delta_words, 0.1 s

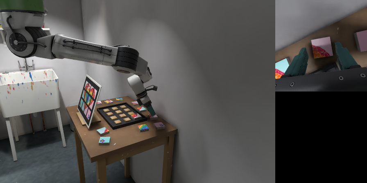R 90 478 1023, 46 88 11, 23 0 -97, 64. Base. Camera 525, 0 32 95, 100 -1 0

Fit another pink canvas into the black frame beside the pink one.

R right 1 down 18 near 1 B500500500
